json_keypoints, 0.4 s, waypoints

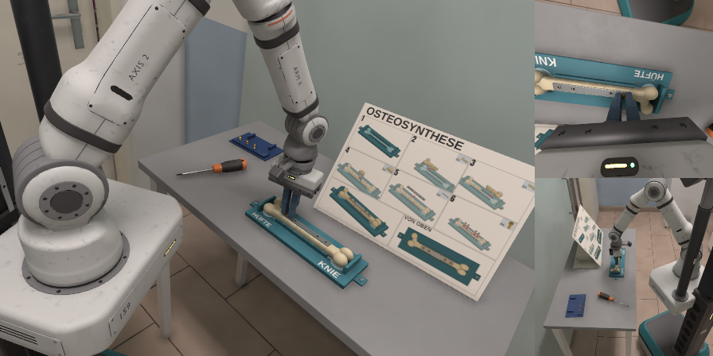R 368 325 53, -1 0 -100, -96 27 1, 7. Base. Camera 433 -363 596, -15 82 -56, 96 26 12
{"arm": {"points": [369.1, 325.1, 172.9, 381.6, 321.3, 52.9, 355.3, 328.7, 53.0]}, "base": [0.0, 0.0, 0.000]}

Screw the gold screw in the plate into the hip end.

{"arm": {"points": [368.1, 325.3, 172.8, 386.3, 314.7, 52.7, 348.8, 334.9, 52.8]}, "base": [-0.2, 0.0, -0.001]}
